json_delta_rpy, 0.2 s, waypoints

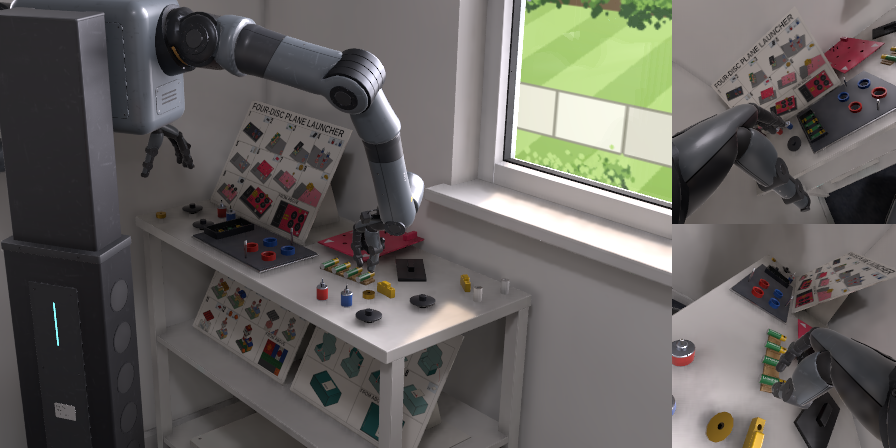R 327 -452 46, 1 4 -100, 67 74 3, 6, tips 17 30 123, 25 62 124, 6 44 75, -13 40 67. L 381 60 196, -1 0 -100, -89 45 1, 96, tips 17 13 122, 29 -106 123, 6 -107 125, -18 -107 121. Base. Camera -1542 -1036 849, 89 31 -34, 33 -94 0

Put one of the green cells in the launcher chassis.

{"right": {"position": {"x": 1.0, "y": 0.2, "z": -17.2}, "rotation": {"roll": -0.1, "pitch": -0.1, "yaw": 0.0}, "grip": 0.08, "thumb": {"thumb_x": -0.3, "thumb_y": -0.7, "thumb_z": 0.1}, "index": {"index_x": 0.1, "index_y": 1.0, "index_z": 0.1}, "middle": {"middle_x": 0.0, "middle_y": 0.1, "middle_z": 0.0}, "ring": {"ring_x": 0.0, "ring_y": -0.1, "ring_z": 0.0}}, "left": {"position": {"x": 0.1, "y": 0.0, "z": 0.1}, "thumb": {"thumb_x": -0.1, "thumb_y": -0.1, "thumb_z": 0.0}, "index": {"index_x": 0.0, "index_y": 0.1, "index_z": 0.0}, "middle": {"middle_x": 0.0, "middle_y": 0.1, "middle_z": 0.0}, "ring": {"ring_x": 0.0, "ring_y": -0.1, "ring_z": 0.0}}}
